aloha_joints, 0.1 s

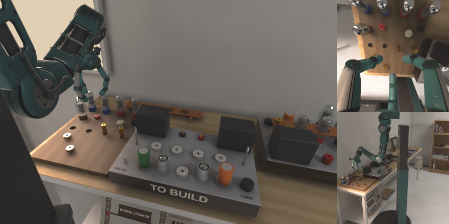R joints 24 3 114 34 -94 128, 411 -79 186, 0 0 -100, -79 -62 0, 53, tips 0 -35 152, 30 17 152, -30 17 152. Torso joints 835. Base. Camera -251 -203 497, 83 -19 -52, -21 -98 2
[0.417, 0.051, 1.984, 0.601, -1.646, 2.230, 0.36, 0.000, -0.035, 0.152, 0.030, 0.017, 0.152, -0.030, 0.017, 0.152, 0.835, 0.000, 0.000, 0.000]

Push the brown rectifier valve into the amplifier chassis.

[0.340, 0.133, 1.883, 0.633, -1.665, 2.155, 0.36, 0.000, -0.034, 0.152, 0.030, 0.017, 0.152, -0.030, 0.017, 0.152, 0.835, 0.000, 0.000, 0.000]
